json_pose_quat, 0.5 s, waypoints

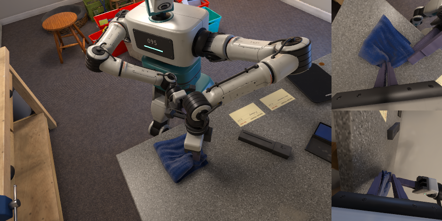R 331 311 39, 51 81 -28, 15 23 96, 34. L 408 359 44, 0 0 -100, -95 -31 0, 6. Camera 743 556 741, -48 -44 -75, -57 81 -11
{"right": {"position": [0.331, 0.311, 0.039], "rotation": [0.166, 0.221, 0.767, 0.579], "gripper": 0.034}, "left": {"position": [0.408, 0.359, 0.044], "rotation": [0.000, -0.808, 0.589, -0.001], "gripper": 0.006}}

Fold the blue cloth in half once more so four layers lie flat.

{"left": {"position": [0.393, 0.363, 0.044], "rotation": [0.000, -0.827, 0.562, -0.001], "gripper": 0.000}}
